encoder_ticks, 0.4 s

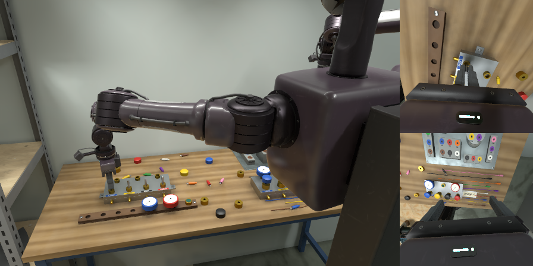R joints -12 133 26 117 -75 40 137, 405 -314 344, 0 0 -100, 0 -100 0, 110. L joints 92 55 -116 58 -68 14 5, 529 499 70, 0 0 -100, 100 0 0, 7. Torso joints 772. Base. Camera -369 511 673, 84 -34 -42, -38 -93 1
1907,3557,2339,3378,1193,2503,3606,110,3090,2678,723,2711,1269,2204,2106,7,772,0,0,2048

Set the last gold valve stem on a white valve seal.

1910,3556,2339,3379,1191,2504,3606,110,3091,2682,724,2717,1268,2202,2108,22,772,0,0,2048
